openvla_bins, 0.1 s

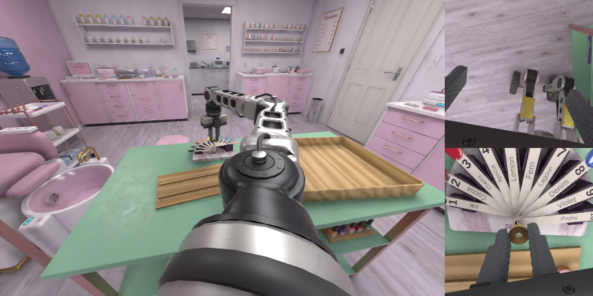R -40 -44 722, -1 86 52, 90 -22 38, 21. L -452 196 -166, 0 86 52, 25 -50 83, 110. Base. Head -76 31. Camera 436, 0 -86 -52

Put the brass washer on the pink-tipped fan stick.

128 131 129 128 127 127 0 128 128 128 128 128 128 255 128 128 128 128 128
